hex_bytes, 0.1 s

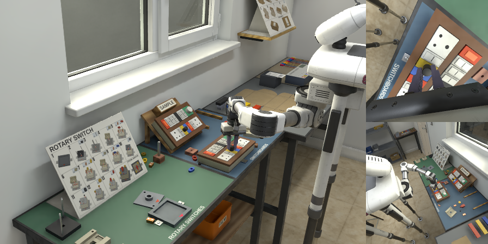R 258 895 1668, 0 100 0, -98 0 -20, 21. Base. Camera 971, 1 42 91, 100 -3 0

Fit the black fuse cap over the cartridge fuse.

8027FD838800800800FF2800800800
